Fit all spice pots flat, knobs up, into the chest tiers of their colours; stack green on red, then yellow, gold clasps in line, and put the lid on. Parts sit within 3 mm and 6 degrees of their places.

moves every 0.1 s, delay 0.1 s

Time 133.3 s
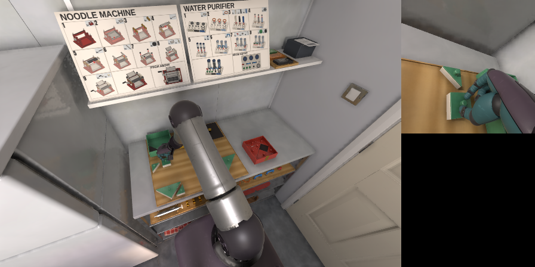C547 R447706385500600500402500519005t515533625i515562625m507544574r490540566l479539560e490578341

Ri501495500
Rt500504499i500498499
Rt500506499i500497499m500500497r500501498l500501498
Rt500507499i500497499r500500497l500500497
Rm500500497
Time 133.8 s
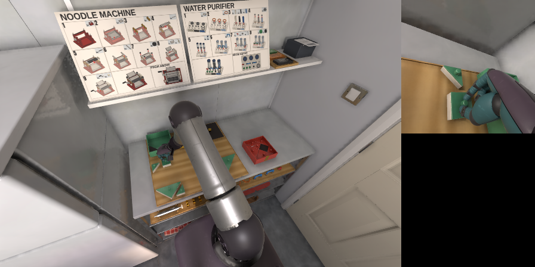C547 R447706385500600500402500519002t515534624i516558625m507544574r490540566l479539559e490579341

Rm500500497r500500497l500500498
Rt501504499m500500497l500501498
R501498500
R501494500
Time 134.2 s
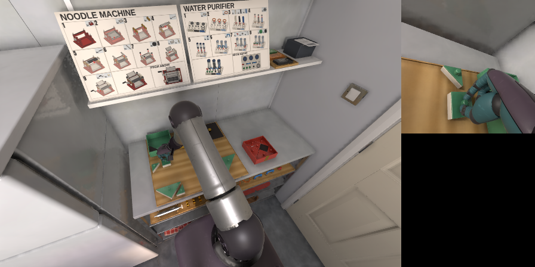C547 R447706385500600500402500519001t515535625i516558626m507544570r490540562l479539556e490579341

R501487500
R501475499e503483491
R501465500e503476487
R497460504500503500500e501475484
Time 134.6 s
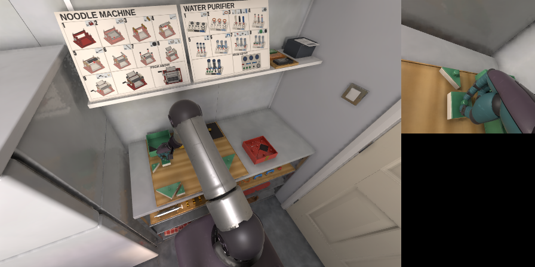C547 R447704385500600500402500519001t515535625i516558626m507544569r490540562l479540555e490576340

R492461511500508500500
R481470526500518500500
R471479541500528500500
R463489553500536500500
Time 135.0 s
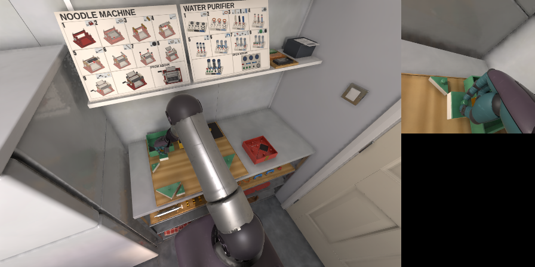C547 R444690389500600500404500527001t515535625i516558626m507544569r490540562l479540555e489569335

R459494558500540500500
R459498557501540500500
R461499552501537500500
R470501539502528500500
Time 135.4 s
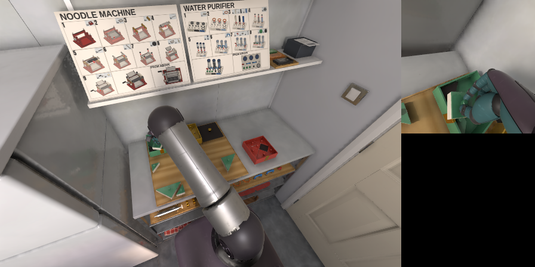C547 R432688408501600498424501565001t515535625i516558626m507544569r490540562l479540555e474577330

R480502524502518501500
R491502512
hold
R500500501501501500500t499504499i501495498r500501499
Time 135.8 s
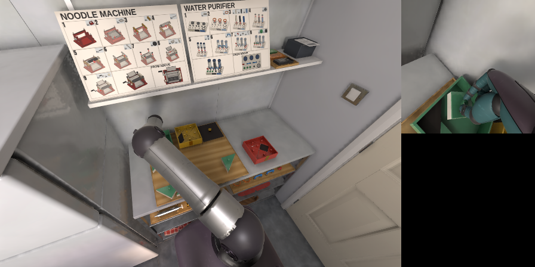C547 R424689418500600499443500582001t515535625i516558626m507544569r490540562l479540555e463590325

R501500500
hold
Ri500497499
hold
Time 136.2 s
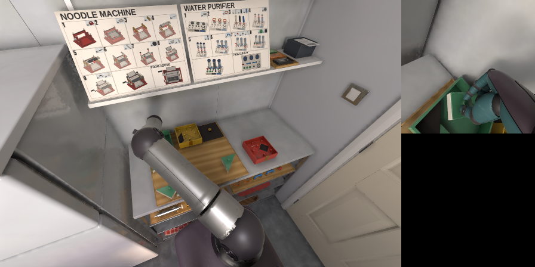C547 R423689419500600500444500583001t514534625i516558625m507544569r490541561l479540555e462591325

hold
R503498499
hold
hold
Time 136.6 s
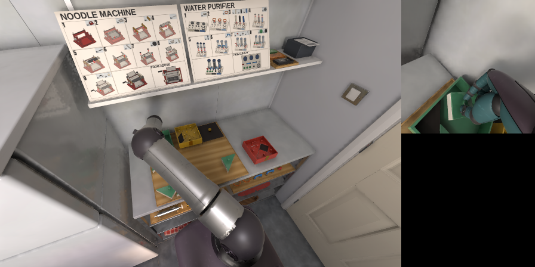C547 R423689419500600500444500583002t514535625i516558625m507544569r490541561l479540555e462591325

hold
hold
R501501499499503500500
R501504499499506500500
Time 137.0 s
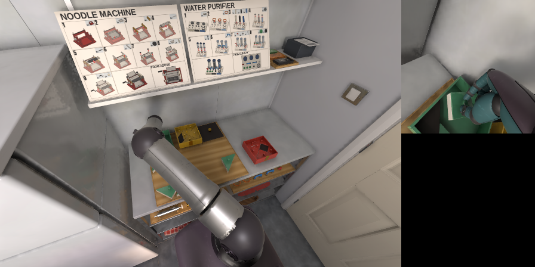C547 R424689419500600500444500583002t514535625i516558625m507544569r490541561l479540555e463591325

R501508498
R501511499t502505499i501496499
R502514499
R502517499
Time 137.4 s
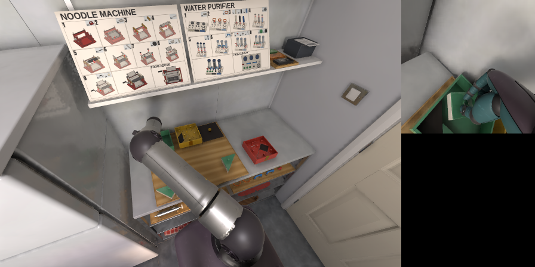C547 R424692419500600499448501585001t514535625i516558625m507544569r490541561l479540555e461593324

R502518499
R501518499
R501517499e502512507
R501516498
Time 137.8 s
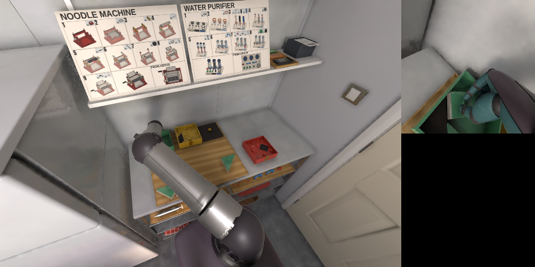C547 R424698419500600499448501585001t515535625i516558625m507544569r490541561l479540555e461597325

R502513497
R502509497
R501504498
hold
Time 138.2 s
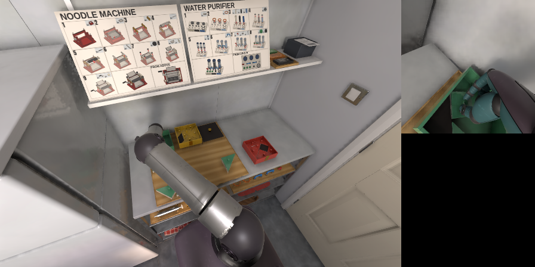C547 R424703418500600499448501585001t515535625i516558625m507544569r490541561l479540555e461600327

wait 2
R501500499t500503499i500497499
Rt500501500i500499500
Rt500499500i500501500
Rt500497500i500503500
R502494500t501495500i500505500
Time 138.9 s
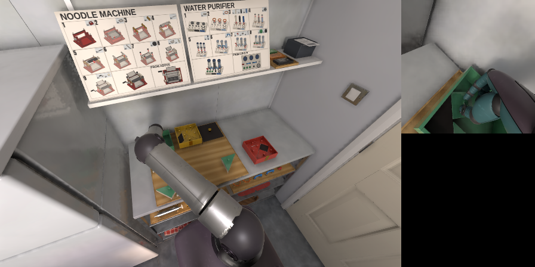C547 R424703418500600499448501585003t515534625i516559626m507544569r490541561l479540555e461600327

R502487499t500493500i499507500m500500502r500500502l500500502
R502474498t500495500i499505500m500499503r500499503l500499503
R502466494m500499504
R504466481r500499503l500499502
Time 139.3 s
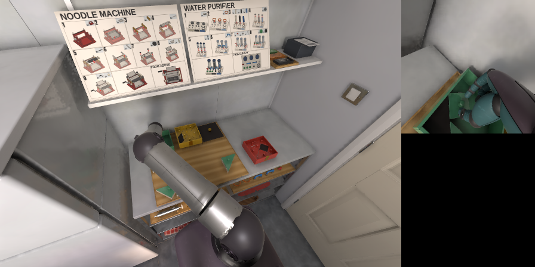C547 R424699418500600499448501585012t515528625i515566626m507543571r490541563l478539557e461598326

R508474465500499500500m499500502
R512486445l501500501e512446483
R514495433500498500500r500500501e526442493
R512500439500498500500t500501500e531453502
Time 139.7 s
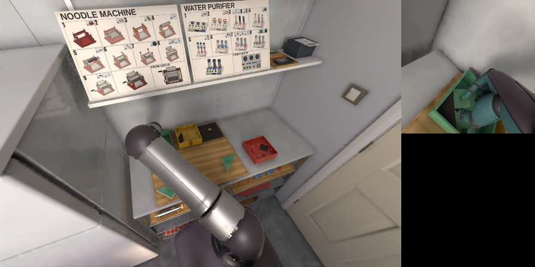C547 R426691406500600500447500585012t515527625i515566626m506543573r490540565l479539559e462584320

R509502454e524470504
R508504467499498499500m500500501e507486496
R507504473e486497480
R507504474e476501470
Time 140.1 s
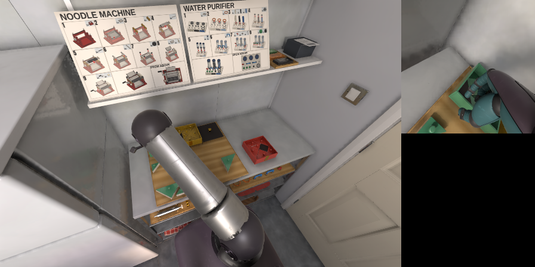C547 R428691391500600500446500584012t515528625i515566626m506543574r490540566l479539559e470571321

R506503475500499500500e475503468
R507505476e476507469
R507513474501499500500e473515468
R506519476e472521470
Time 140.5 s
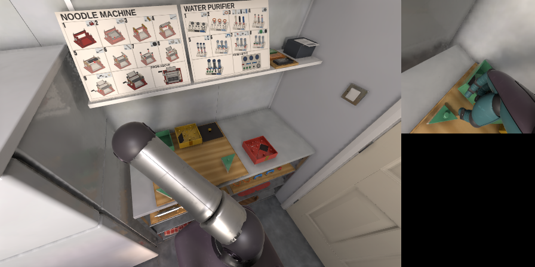C547 R430693383500600499445501583011t515528625i515566626m506543574r490540566l479539559e462571310

R504521483
R503517492
hold
hold
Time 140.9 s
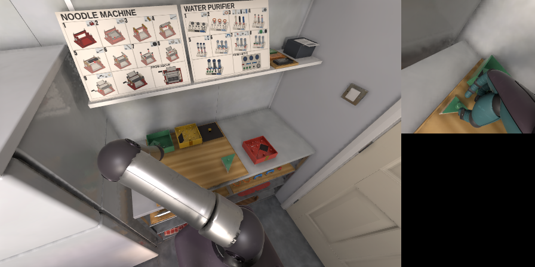C547 R431700377500600500444500583011t515528625i515566626m506543574r490540566l479539559e454578303

hold
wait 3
R500500499
hold
hold
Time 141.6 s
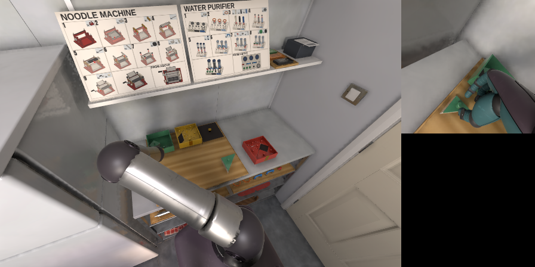C547 R431701377500600500444500583011t515528625i515566626m506543574r490540566l479539559e453579302

hold
R501509500500499501500t500505500i500496500
R501517500t500506500i500495500
R502517499t500506500i500494500
R501511499t500506500i500494500
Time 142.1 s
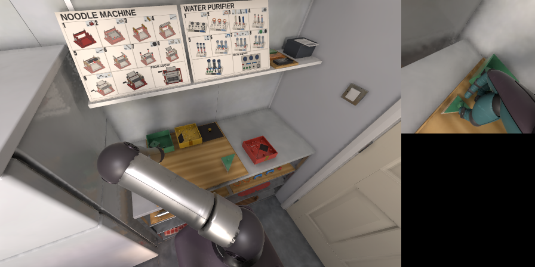C547 R431703377500600500444500583007t515532625i515564626m506543574r490540566l479539559e452582303

Rt500501500i501494500
Ri501494500
Rt501505498i501496498m500500499
Rt501507498i501496498m500500497r500501498l500500498
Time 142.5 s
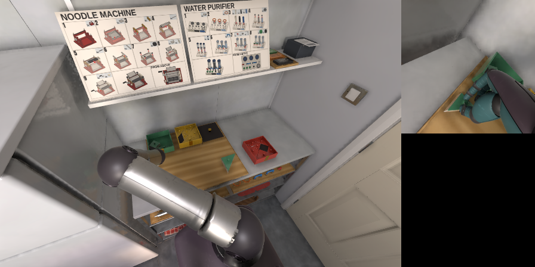C547 R431706377500600500444500583002t515534625i516558626m506543574r490540566l479539559e451585302

Ri500497498r500500497
Rm500500497l500500497
Ri500496499m500500497r500500497l500501498
hold
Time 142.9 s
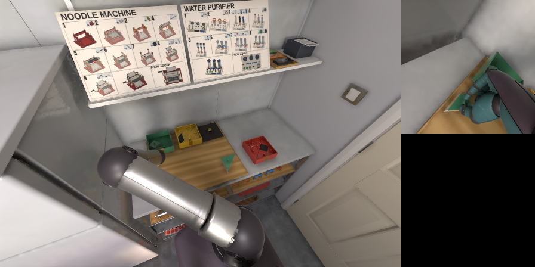C547 R431706377500600500444500583001t515535625i516559625m506543571r491540563l479539557e451585302

hold
R501498500
R501494500
R501487499
R502476499
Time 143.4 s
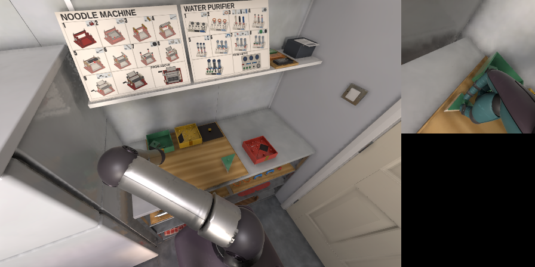C547 R431706377500600500444500583000t515536625i516559626m506543569r491540561l479540556e451585302

R502466500e517468501
R502461505500503500500e523463506
R503462513500508500500
R505470530500518500500
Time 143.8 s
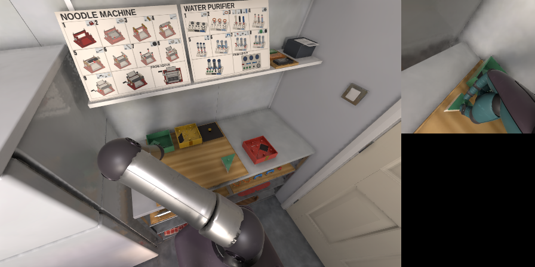C547 R431696378500600500444500583000t515536625i516559626m506543569r491540561l479540556e456575303

R506479548500528500500
R507486566500537500500
R509490574500542500500
R510495571500541500500
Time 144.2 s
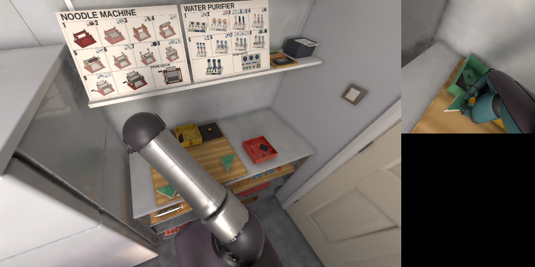C547 R432689391500600500469500595000t515536625i516559626m506543569r491540561l479540556e470568318

R509500560500537500500
R506503542500527500500
R505505526500517500500
R503503512
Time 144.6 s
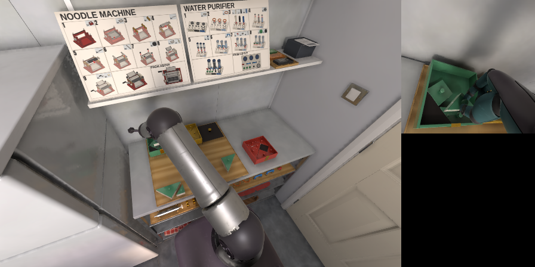C547 R435688411500600500508500600000t515536625i516559626m506543569r491540561l479540556e476578331

hold
hold
hold
R501501500500499500500
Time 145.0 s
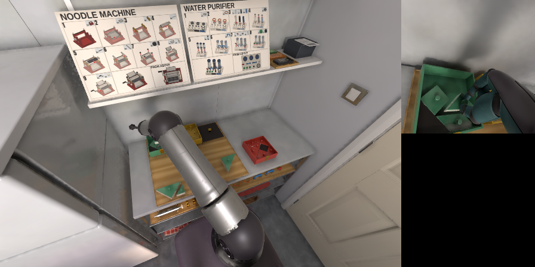C547 R435689416500600500519500598000t515536625i516559626m506543569r491540561l479540556e475582333

R501504500499498500500
R502508500
R502511499
R501515499500499500500
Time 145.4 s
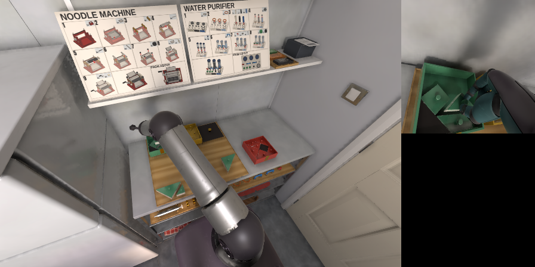C547 R435691416500600499517501599000t515536625i516559626m506543569r491540561l479540556e475583334

R501517499
R501518499
R502518499
R500517498
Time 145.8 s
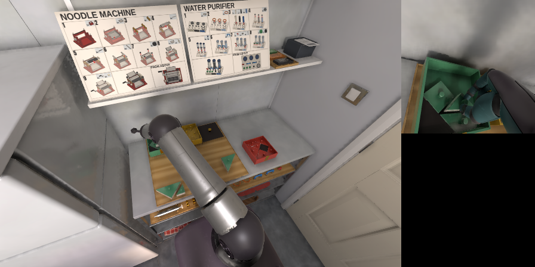C547 R435697416500600499516501599000t515536625i516559626m506543569r491540561l479540556e474586334

R499516497
R499513497
R499509498e500509503
hold
